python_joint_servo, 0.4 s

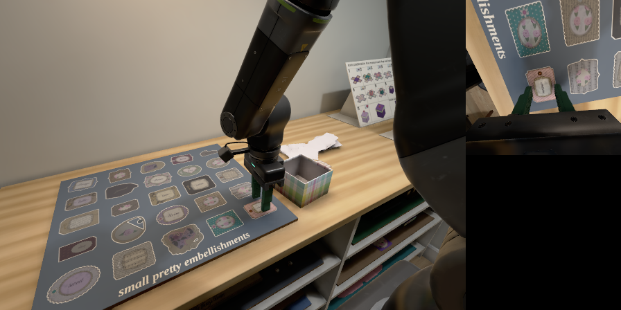R joints -12 37 112 0 30 -70, 428 11 35, 0 0 -100, 99 -14 0, 40. Torso joints 461. Base. Camera 84 272 403, 77 -41 -49, -48 -88 -1
arm.servo_j([-0.207, 0.649, 1.958, 0.001, 0.532, -1.228])
arm.gripper.move(0.040)
torso.move(0.461)
base.move(0.000, 0.000, 0.000)

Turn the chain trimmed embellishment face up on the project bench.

arm.servo_j([0.005, 0.501, 1.820, 0.143, 0.769, -1.389])
arm.gripper.move(0.072)
